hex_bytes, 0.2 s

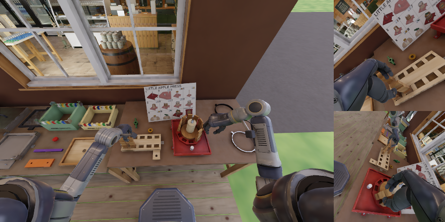R 241 529 305, 0 100 2, -97 0 23, 21, tips 15 29 124, 23 65 125, 7 65 125, -10 40 66, -22 39 59. L -241 635 334, 0 100 -1, 3 -1 -100, 33, tips 15 -23 124, 24 -71 125, 6 -71 125, -10 -41 66, -21 -39 59. Base. Camera 800, 0 76 65, 100 0 0

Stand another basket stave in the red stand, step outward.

800800800800800800C798008008008008008008008008008008008008008008007F9812860800800800BF17FF7BE800800834800800841800800800800800800800800800800
